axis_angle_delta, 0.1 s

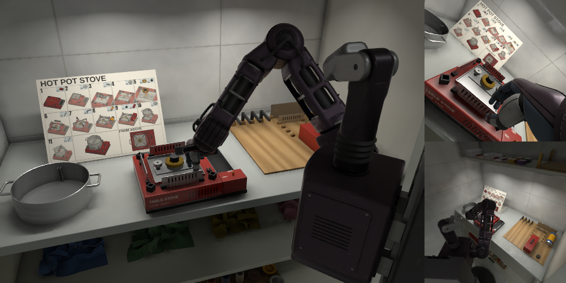R 453 -65 126, 10 -7 -99, 77 -62 12, 15, tips 12 25 105, 20 53 105, 5 53 105, -8 33 55, -18 33 50. Base. Camera -28 599 643, 47 -75 -47, -84 -54 1

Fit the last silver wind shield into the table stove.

position: -1.9 -0.5 0.6; rotation: -0.26 0.87 -0.42 0.3; thumb: 0.0 0.0 0.0; index: 0.0 0.0 0.0; middle: 0.0 0.0 -0.1; ring: 0.0 0.0 0.0; little: 0.0 0.0 0.0
base: 0.0 0.0 0.0
